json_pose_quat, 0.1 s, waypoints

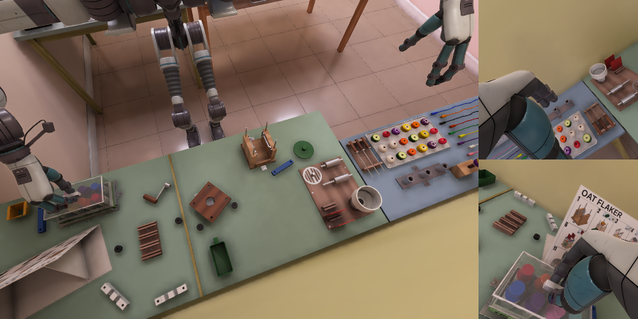R 635 -453 107, 2 3 -100, 100 1 2, 10, tips 21 42 154, 30 72 155, 6 73 155. L 599 660 324, 0 0 -100, -100 0 0, 119, tips 22 14 152, 30 -130 154, 6 -130 154. Base. Camera 957 14 767, -41 12 -91, 27 96 0
{"right": {"position": [0.635, -0.453, 0.107], "rotation": [0.003, -0.702, -0.712, -0.017], "gripper": 0.010, "thumb": [0.021, 0.042, 0.154], "index": [0.030, 0.072, 0.155], "middle": [0.006, 0.073, 0.155]}, "left": {"position": [0.599, 0.660, 0.324], "rotation": [0.000, 0.707, -0.707, 0.000], "gripper": 0.119, "thumb": [0.022, 0.014, 0.152], "index": [0.030, -0.130, 0.154], "middle": [0.006, -0.130, 0.154]}, "base": [0.000, 0.000, 0.000]}

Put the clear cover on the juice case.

{"right": {"position": [0.635, -0.453, 0.109], "rotation": [0.007, -0.702, -0.712, -0.017], "gripper": 0.013, "thumb": [0.021, 0.040, 0.154], "index": [0.030, 0.073, 0.155], "middle": [0.006, 0.075, 0.154]}, "left": {"position": [0.599, 0.660, 0.325]}}
